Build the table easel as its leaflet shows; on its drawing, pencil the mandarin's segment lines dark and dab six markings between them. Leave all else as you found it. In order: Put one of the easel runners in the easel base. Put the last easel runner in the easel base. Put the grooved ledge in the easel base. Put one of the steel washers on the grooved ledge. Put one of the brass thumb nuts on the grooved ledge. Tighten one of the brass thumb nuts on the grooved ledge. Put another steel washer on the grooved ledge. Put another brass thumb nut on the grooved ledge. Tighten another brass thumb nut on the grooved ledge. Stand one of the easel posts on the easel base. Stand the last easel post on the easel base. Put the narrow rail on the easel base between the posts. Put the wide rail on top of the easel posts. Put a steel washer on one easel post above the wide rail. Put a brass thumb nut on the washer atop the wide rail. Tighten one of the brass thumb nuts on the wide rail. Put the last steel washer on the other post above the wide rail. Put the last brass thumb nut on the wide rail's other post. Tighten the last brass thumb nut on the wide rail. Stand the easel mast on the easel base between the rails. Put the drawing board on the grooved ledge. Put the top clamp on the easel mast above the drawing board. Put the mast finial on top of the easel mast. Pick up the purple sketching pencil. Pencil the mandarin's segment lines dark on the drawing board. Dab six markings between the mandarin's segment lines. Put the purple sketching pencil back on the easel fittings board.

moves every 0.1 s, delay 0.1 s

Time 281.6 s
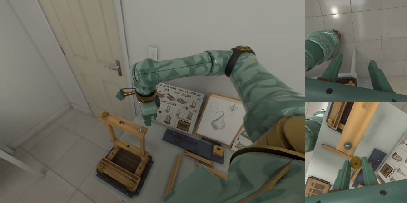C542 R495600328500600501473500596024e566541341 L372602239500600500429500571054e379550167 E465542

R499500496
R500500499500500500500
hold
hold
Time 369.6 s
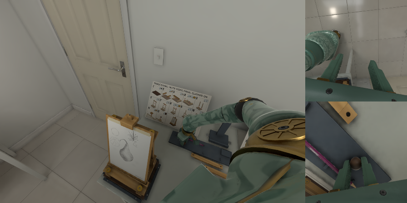C542 R551688355500600500418500443022e586578323 L372602239500600500429500571054e378550166 E465542

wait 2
R499485499500499500500
R497469499500496500500
R492459497500483500500
R485458494500470500500
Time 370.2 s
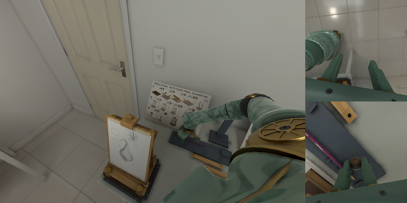C542 R550680355500600500421500438022e590573324 L372602239500600500429500571054e378550166 E465542

R480457492500464500500
R478458491499462500500
R477458490499462499500
R477459490499462499500
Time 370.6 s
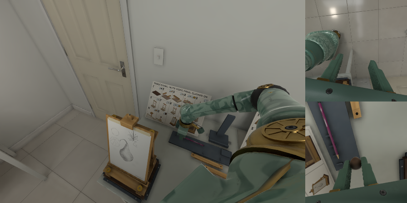C542 R542662351500600500463500407022e595565324 L372602239500600500429500571054e378550166 E465542

R477459491499462500500
R476459491499462500500
R476459490500462500500e497488506
R477459490500462500500
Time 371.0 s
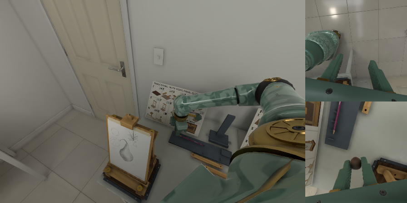C542 R533645347500600500516500401022e595560326 L372602239500600500429500571054e378550166 E465542

R477459490500462500500
R476459490499463500500
R475459490499463500500
R474460490499462500500
